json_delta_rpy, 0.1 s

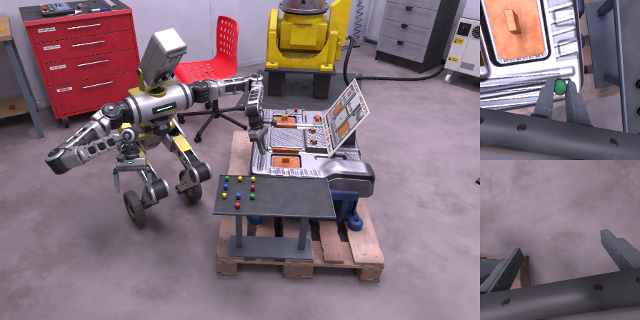R 388 -283 613, 39 -23 -89, -50 -87 0, 110. L 387 357 549, 24 13 -96, 47 -88 0, 17. Base. Camera 1522 -571 1505, -67 47 -57, 58 82 -1

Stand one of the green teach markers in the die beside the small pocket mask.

{"left": {"position": {"x": -12.6, "y": 20.4, "z": 0.3}, "rotation": {"roll": -0.2, "pitch": 0.1, "yaw": 2.3}, "grip": 0.00}}
